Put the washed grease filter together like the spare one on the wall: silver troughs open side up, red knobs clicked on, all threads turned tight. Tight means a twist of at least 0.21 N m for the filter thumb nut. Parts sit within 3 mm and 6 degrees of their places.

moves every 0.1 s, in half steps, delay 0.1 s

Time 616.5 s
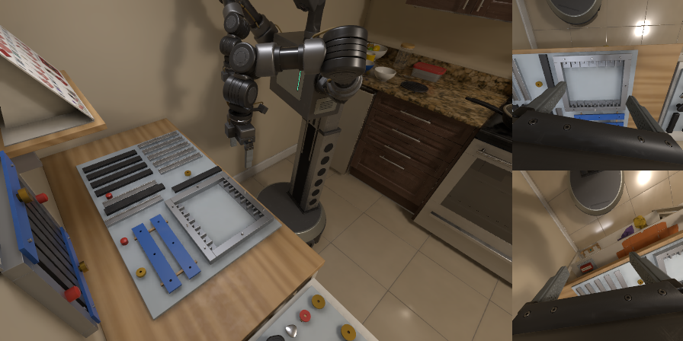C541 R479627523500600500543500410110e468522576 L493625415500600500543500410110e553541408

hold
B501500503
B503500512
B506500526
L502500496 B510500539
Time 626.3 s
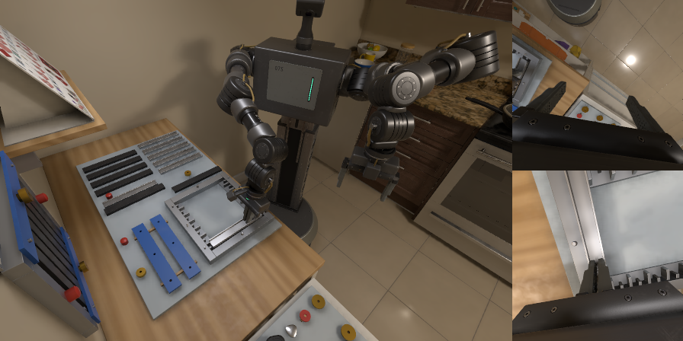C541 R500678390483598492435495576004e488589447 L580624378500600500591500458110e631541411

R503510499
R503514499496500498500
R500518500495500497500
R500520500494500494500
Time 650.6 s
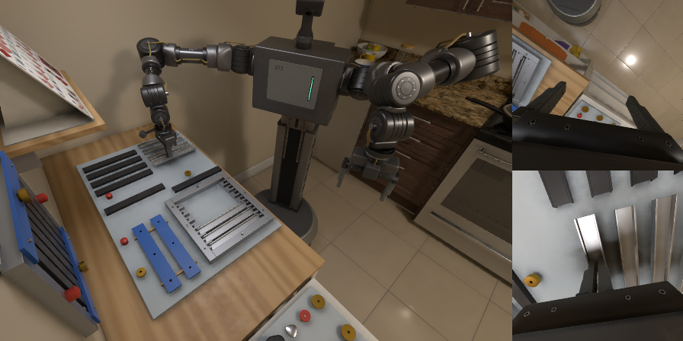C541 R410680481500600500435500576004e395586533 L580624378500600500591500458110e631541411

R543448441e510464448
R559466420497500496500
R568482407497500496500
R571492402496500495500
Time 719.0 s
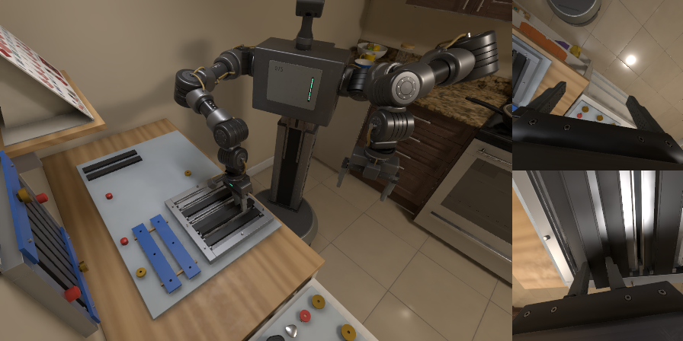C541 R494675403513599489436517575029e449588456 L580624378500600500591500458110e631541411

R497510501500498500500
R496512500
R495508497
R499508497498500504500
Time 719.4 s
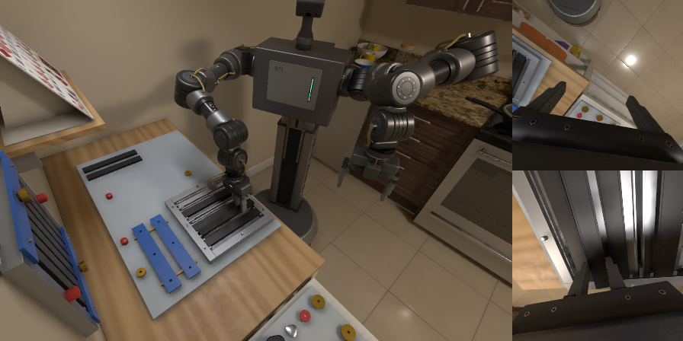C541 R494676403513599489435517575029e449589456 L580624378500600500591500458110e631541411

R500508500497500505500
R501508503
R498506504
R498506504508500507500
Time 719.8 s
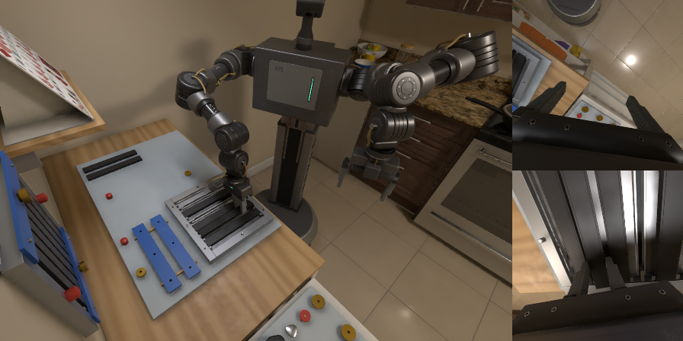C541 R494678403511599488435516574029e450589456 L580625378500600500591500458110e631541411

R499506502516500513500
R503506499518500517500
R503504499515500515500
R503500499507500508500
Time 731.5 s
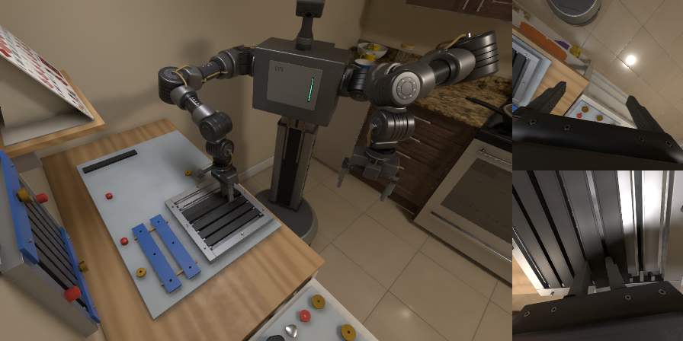C541 R481678418510599488436516575029e433590466 L580625378500600500591500458110e631541411

R502508501518500517500e559480462
R503504499515500515500e554478468
R501500498509500509500
hold
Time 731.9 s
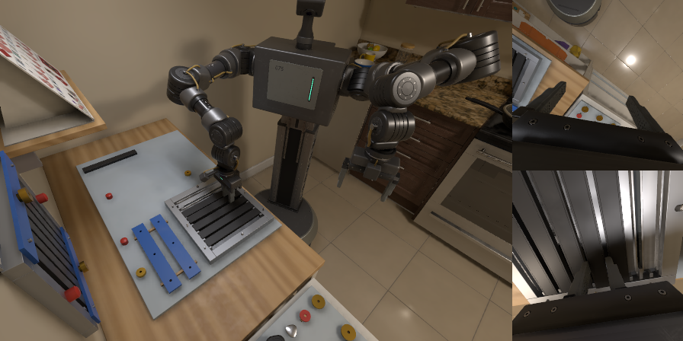C541 R482680418500600500435500576029e443587460 L580625378500600500591500458110e631541411

hold
hold
hold
hold
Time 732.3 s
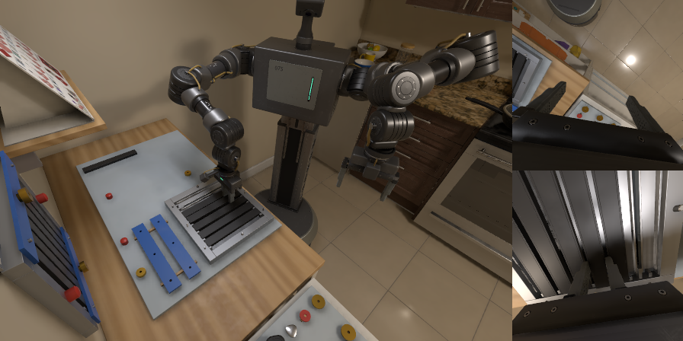C541 R481680418500600500435500576029e444586459 L580624378500600500591500458110e631541411

R500500500500500500512
hold
hold
hold
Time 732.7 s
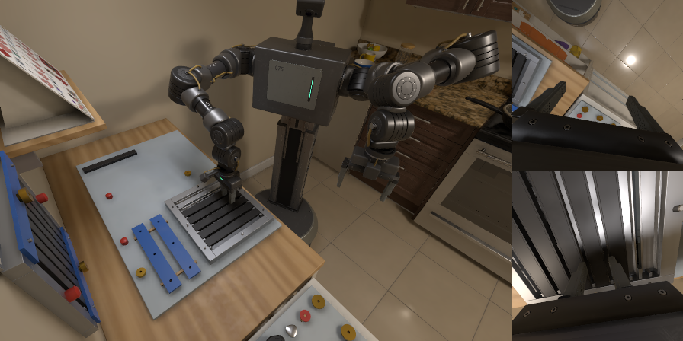C541 R481680418500600500435500576041e444586459 L580624378500600500591500458110e631541411

R500492500
R500476500e502476501
R493464505e497458505
R478464511e483458514
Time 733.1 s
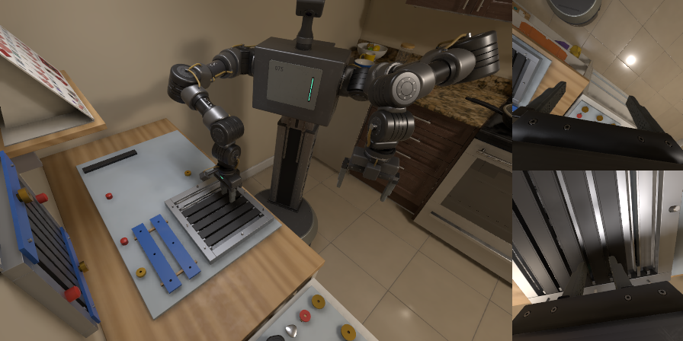C541 R481678418500600500435499576041e444585459 L580625378500600500591500458110e631541411

R454472525e460466528
R430482537
R411488547
R399494552
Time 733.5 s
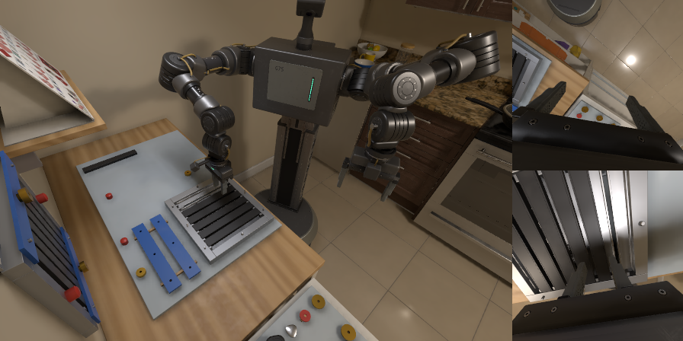C541 R473672422500600500435500576041e437578464 L580625378500600500591500458110e631541411

R398498554
R397500556
R400500555e432494575
R398500554e438492576
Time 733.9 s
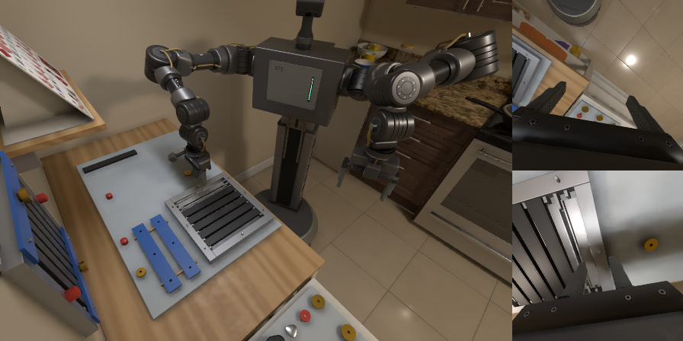C541 R450671434500600500435500576041e421577478 L580624378500600500591500458110e631541411

R396500553500500500500e445492577
R398500554e448500579
R397500556e453506579
R395498555e457508579
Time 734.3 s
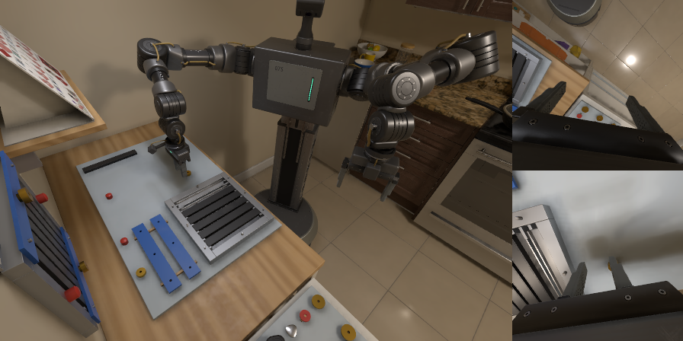C541 R430671445500600500435500576041e409576494 L580625378500600500591500458110e631541411

R398500554e464506576
R398500554e469502574
R398500554
R398500554
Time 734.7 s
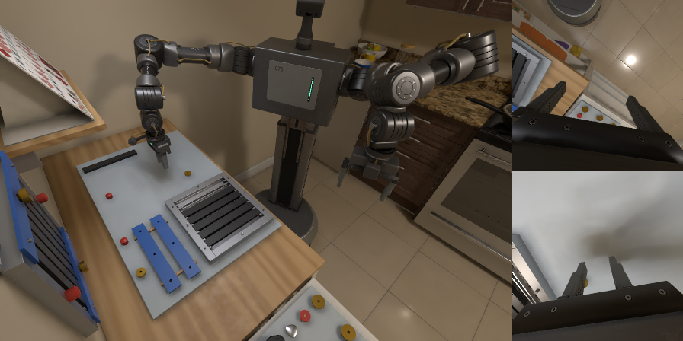C541 R409671456500600500435500576041e401577509 L580624378500600500591500458110e631541411

R398500554
R398500554
R398500554
R397500556
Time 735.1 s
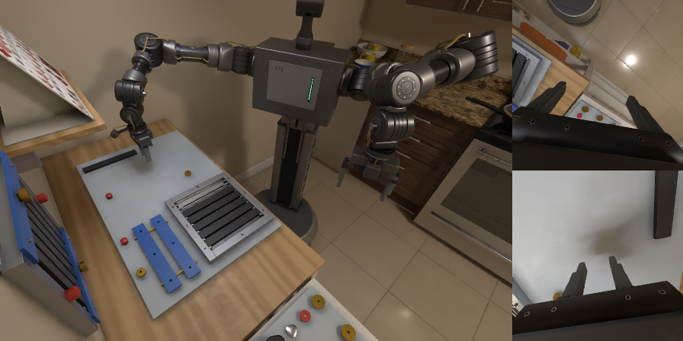C541 R388671467500600500435500576041e398578521 L580624378500600500591500458110e631541411

R398500554e495502527
R398502554e497504514
R405508549e498510504
R418516542e498526495
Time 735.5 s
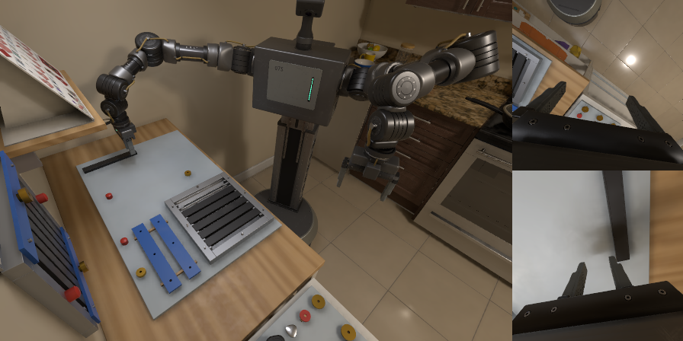C541 R367672478500600500435500576041e396579527 L580624378500600500591500458110e631541411

R440522531e498532495
R465528518
R487524507
R497512501
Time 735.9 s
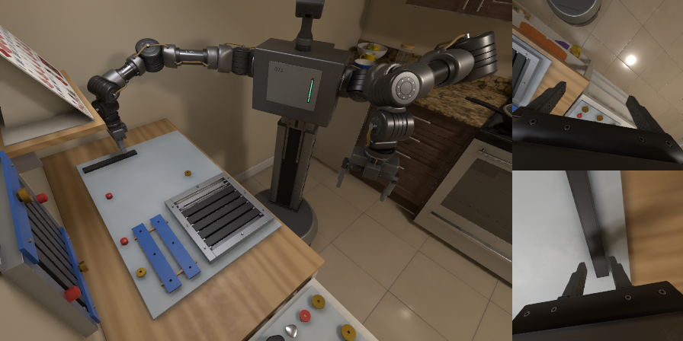C541 R356676483500600500435500576041e396585526 L580624378500600500591500458110e631542411

hold
hold
hold
R500512500
R500522500
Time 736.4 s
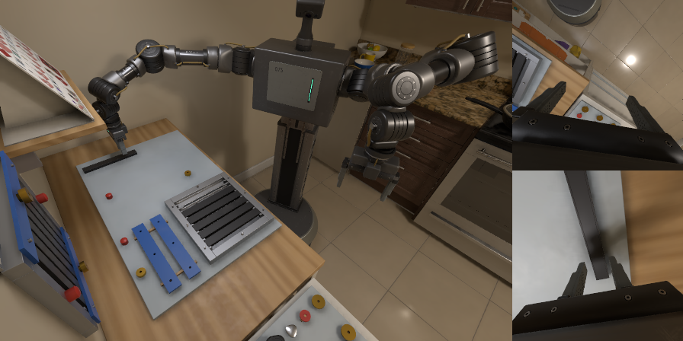C541 R356677483500600500435500576041e396586525 L580624378500600500591500458110e631541411

R502528501
R500526500e498524499
R500520500
R499512502
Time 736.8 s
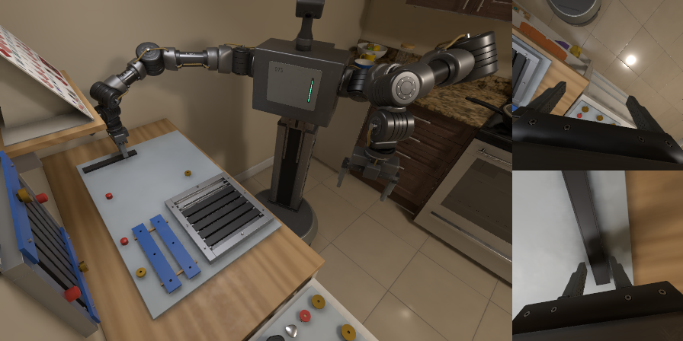C541 R356681483500600500435500576041e396589524 L580624378500600500591500458110e631541411

R500504500
hold
hold
R500500500500500500479
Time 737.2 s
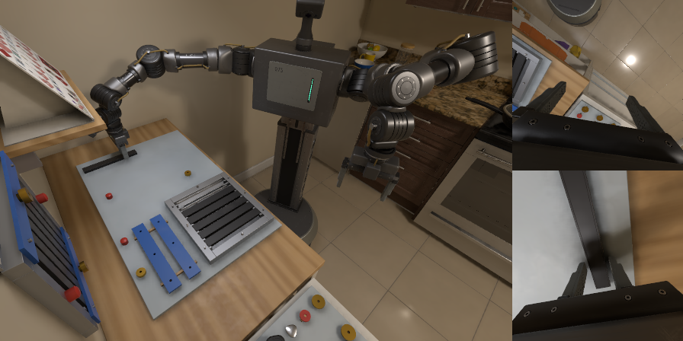C541 R356684483500600500435500576041e396590524 L580624378500600500591500458110e631541411

hold
hold
hold
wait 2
R502490501
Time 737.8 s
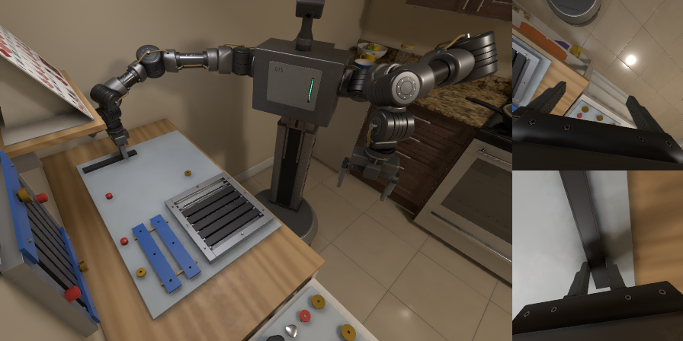C541 R356684483500600500435500576029e396591524 L580624378500600500591500458110e631541411

R502470501
R509450496
R525438488498500499500
R549440477
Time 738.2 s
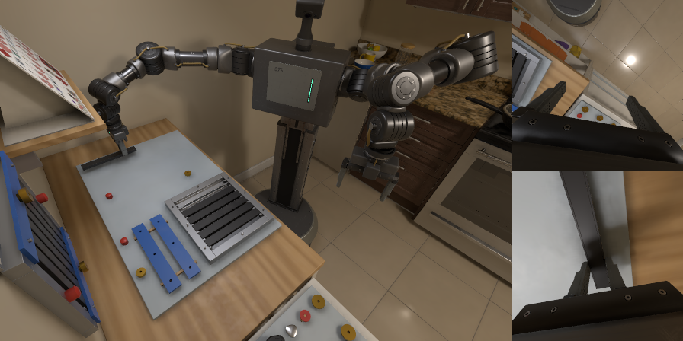C541 R357677483500600500435500576029e396588526 L580624378500600500591500458110e631541411

R576452464497500496500
R596472457
R606488451497500496500
R611496451497500496500
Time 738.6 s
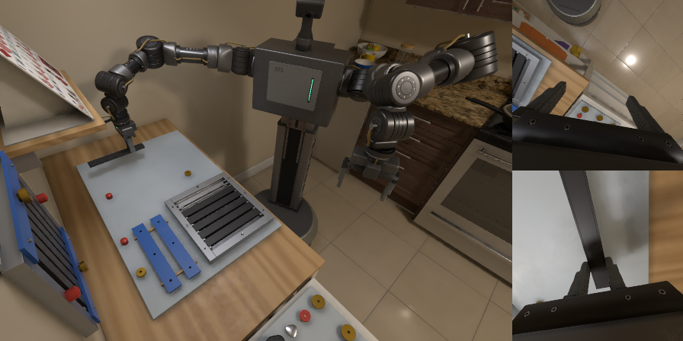C541 R373669476501600499435502576029e395583530 L580624378500600500591500458110e631541411

R611500451497500494500e503494481
R612500449497500494500
R613500447496500495500
R613500447496500495500
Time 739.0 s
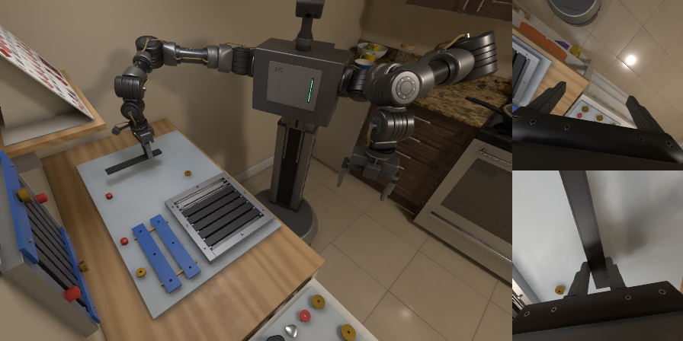C541 R393669467504600497435505576029e396582527 L580624378500600500591500458110e631541411

R612498449496498495500
R611500451496500495500
R611500451496500495500e520494438
R611500451e521496432
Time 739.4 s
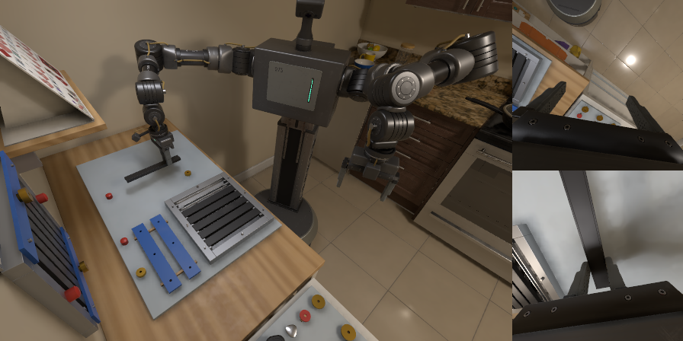C541 R418669455506600494436509576029e398583517 L580624378500600500591500458110e631541411

R612498449497500496500e526498427
R612498449496500495500e531500426
R609500450496500495500
R609498450496500495500
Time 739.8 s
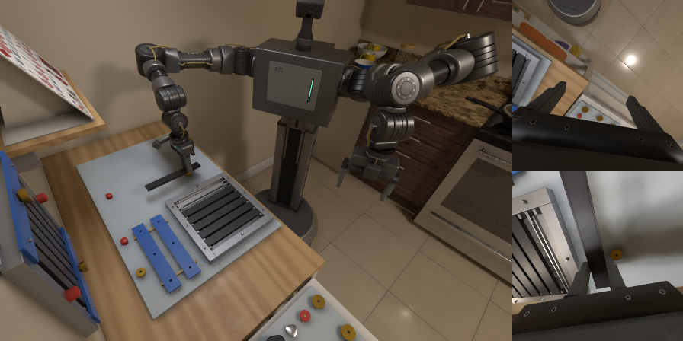C541 R441669445509599492436512576029e404582502 L580625378500600500591500458110e631542411

R611502451497500496500
R602508455497500496500
R591514458497500496500
R568522471
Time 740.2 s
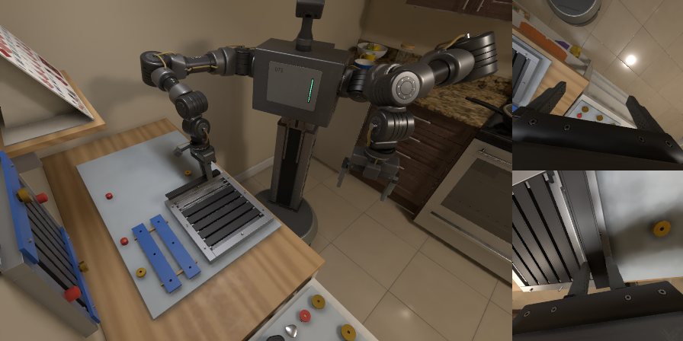C541 R462670436512599490436515576029e413584486 L580624378500600500591500458110e631542411

R536526483
R515524494498500499500
hold
R500504500
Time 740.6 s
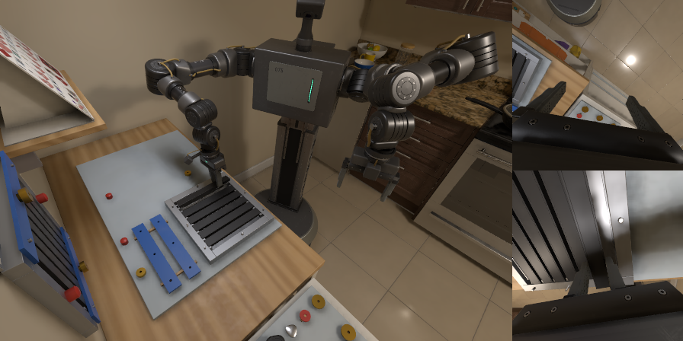C541 R470675432513599490436516575029e418588479 L580625378500600500591500458110e631542411

hold
hold
R500504500
R500510500497500501500
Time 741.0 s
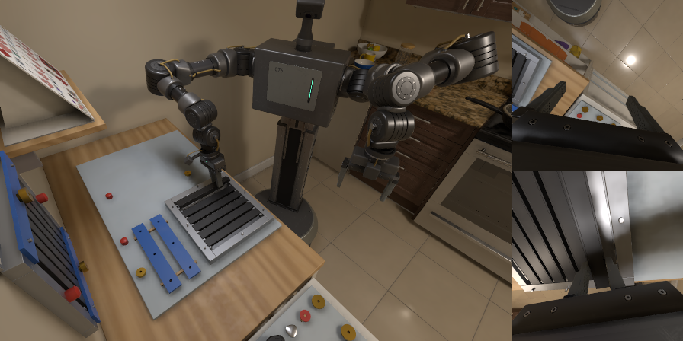C541 R470675432513599489436516575029e418588479 L580624378500600500591500458110e631542411

R498510499
R496506498
R496506498499500502500
R498510499498500504500
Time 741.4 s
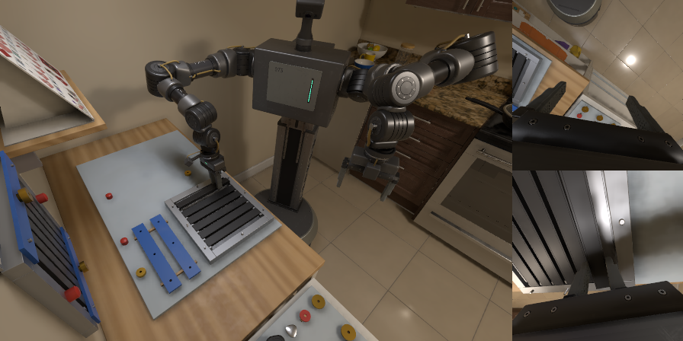C541 R469677432512599488436517575029e418590479 L580624378500600500591500458110e631542411

R499510502
R498506504498500504500
R498504504507500508500e520488479
R502504501516500513500
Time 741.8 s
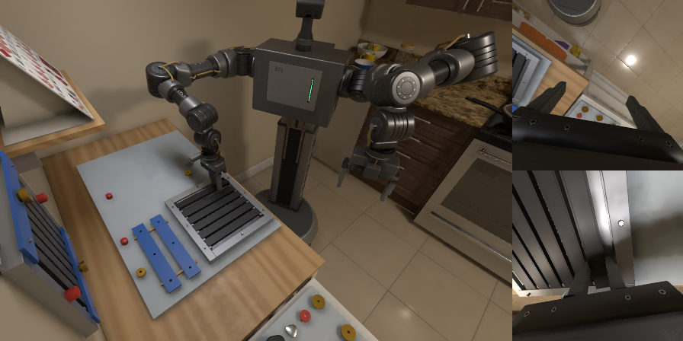C541 R469679432510599487436516575029e419591479 L580624378500600500591500458110e631542411

R503504499519500515500
R503504499516500513500e547482459
R501500498507500508500
hold
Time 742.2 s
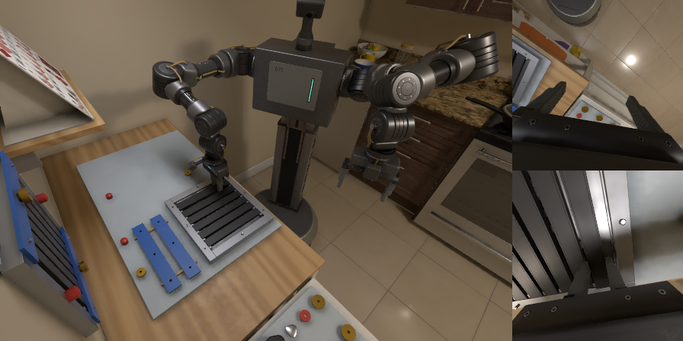C541 R469680432501600499435501576029e427587471 L580625377500600500591500458110e631541411

hold
hold
hold
hold
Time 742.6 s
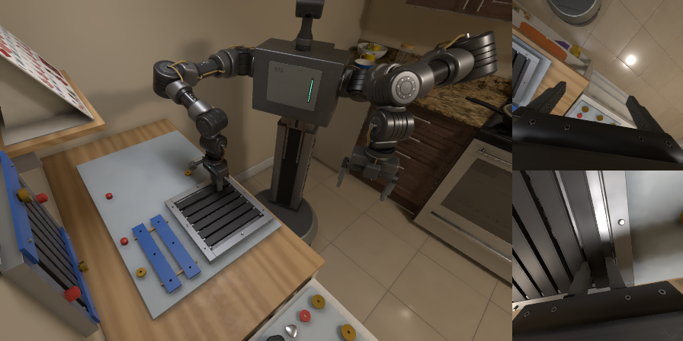C541 R469680432500600499435501576029e428586470 L580624378500600500591500458110e631541411

hold
R502500501
hold
hold
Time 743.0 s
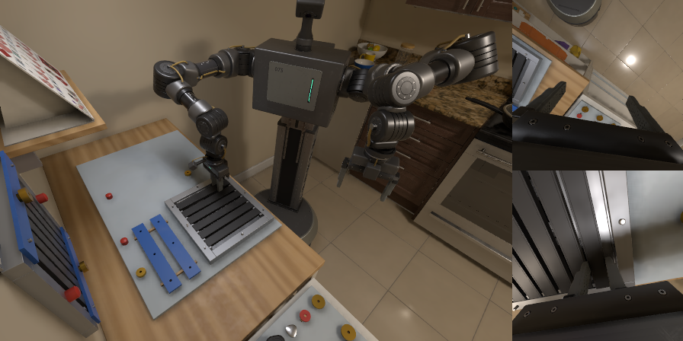C541 R469680432500600499435501576029e428586470 L580624378500600500591500458110e631541411

R501500498
hold
hold
hold
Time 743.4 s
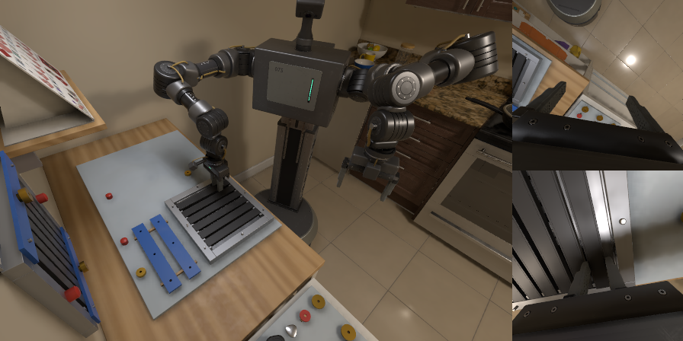C541 R469680432500600499435501576029e428587470 L580624378500600500591500458110e631541411

R500500500500500500512
hold
hold
hold
hold
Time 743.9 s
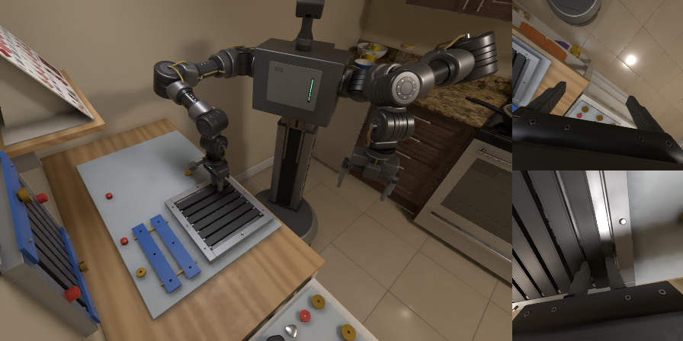C541 R469680432500600500435500576029e428587470 L580624378500600500591500458110e631541411

hold
hold
hold
R500490500e503486499
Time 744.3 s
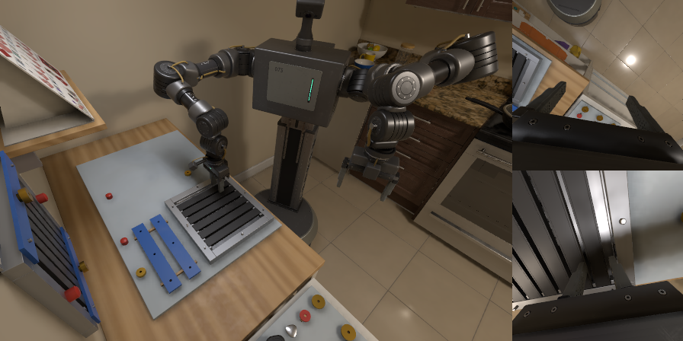C541 R469680432500600499435501576041e428587470 L580624378500600500591500458110e631541411

R500474500e504460500
R492462498499500502493e503450504
R476456498498500504500
R450462496497500505500
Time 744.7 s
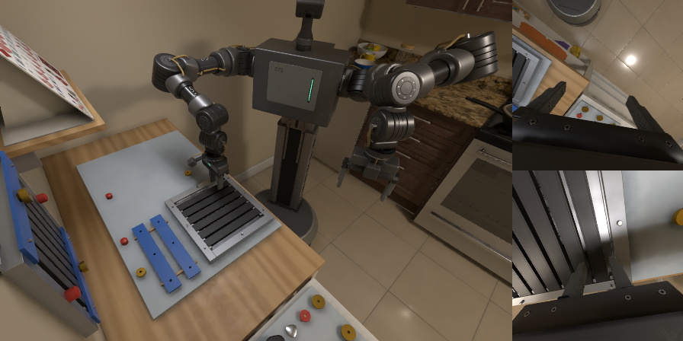C541 R468674432499600499435500576041e429580470 L580624378500600500591500458110e631541411

R421472491493500508500
R397484489492500511500
R386492488489500512500
R387496486489500512500
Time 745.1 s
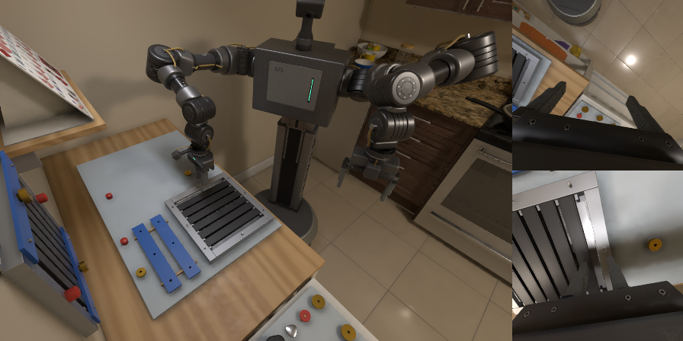C541 R452669430493600494435500576034e423576476 L580625378500600500591500458110e631541411

R384498487489500512500e466494541
R384498487490500515500
R384498487488500514500
R387498486488500514500
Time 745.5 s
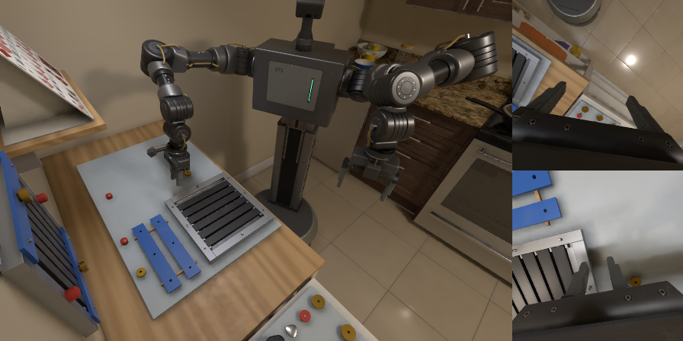C541 R428669427484598487435500576034e416575485 L580624378500600500591500458110e631542411

R386500488489500512500
R384500487489500512500
R384498487488500514500
R388496485488500514500
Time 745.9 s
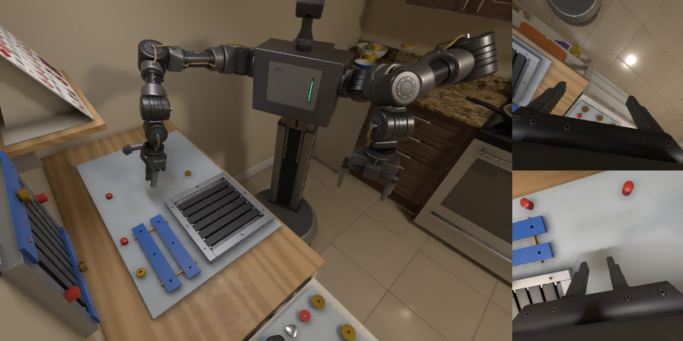C541 R405669424477595479435500576034e410577492 L580624378500600500591500458110e631542411

R387498486488500514500e481522526
R387502486490500515500e486526517
R386508488491500513500
R399516489490500510500
